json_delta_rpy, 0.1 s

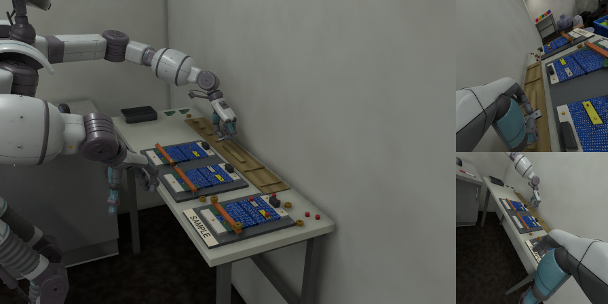R 297 -532 195, 0 0 -100, 83 56 0, 119, tips 21 -14 152, 30 130 154, 6 130 155. L 836 15 52, 0 -2 -100, -33 95 -2, 2, tips 25 -41 133, 27 -74 135, 9 -54 89. Base. Camera 49 -1585 824, 41 81 -42, 90 -44 2

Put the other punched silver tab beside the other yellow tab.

{"left": {"position": {"x": -6.2, "y": 4.2, "z": -0.8}, "rotation": {"roll": -0.4, "pitch": -0.3, "yaw": 4.0}, "grip": 0.01}}
